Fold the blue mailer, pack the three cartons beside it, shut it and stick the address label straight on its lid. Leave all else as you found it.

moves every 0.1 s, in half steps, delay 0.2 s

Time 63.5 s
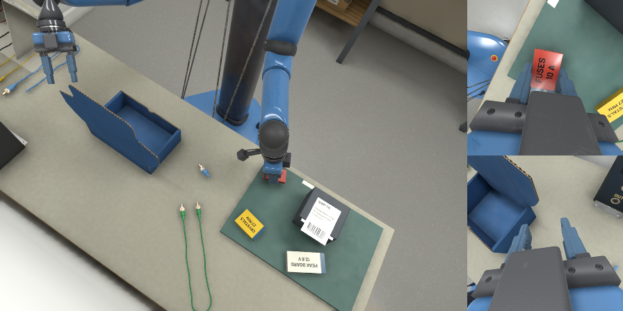C563 R404697399516562423402501480050e462672485 L562721348525597495482500402041e558673429

L451446500496538499500
L441476501498554499500
L438492501503564499500
L433500502501568498500
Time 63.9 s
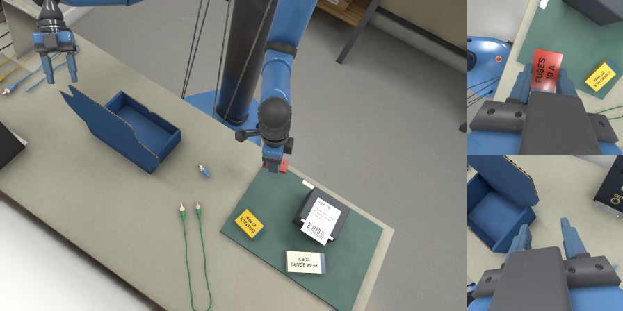C563 R404697399516562423402501480050e462672485 L555703348524596488463498407041e559673429

L426502502500570500500
L423502503500570500500
L420502503497570501500
L419502505497570501500
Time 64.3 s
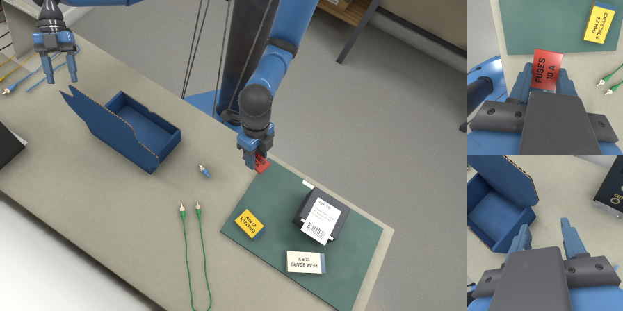C563 R404697399516562423402501480050e462672485 L539703348516596478421499439041e561673430

L421502506499570502500
L421502506499570502500
L419500505497570501500
L418500507497570501500
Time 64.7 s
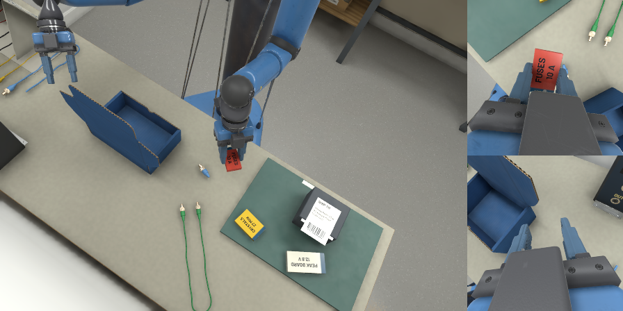C563 R404697399516562423402501480050e462672485 L521703350503596471401499489041e561673430

L417502511500568500500
L413504520500560500500
L406502530499548502500
L395504547499528502500
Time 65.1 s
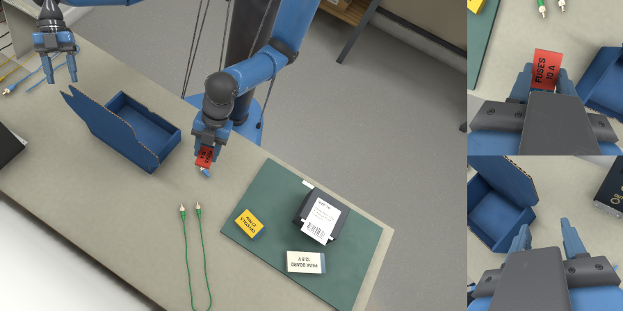C563 R404697399516562423402501480050e462672485 L503704352488595472408500540041e558673425

L385506562
L379506570
L378508572
L379508570
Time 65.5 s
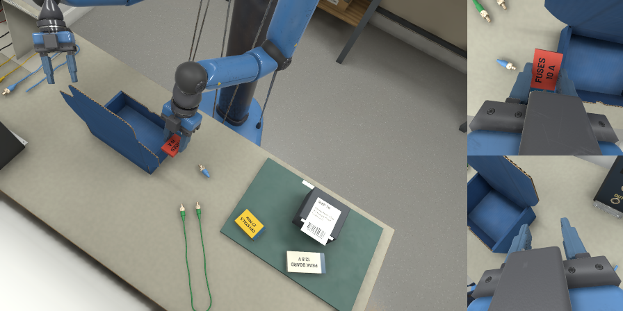C563 R405697399516562423402501480050e462672485 L479705363483595474417501556041e550673420

L379506570
L379506570
L389506567
L433502541
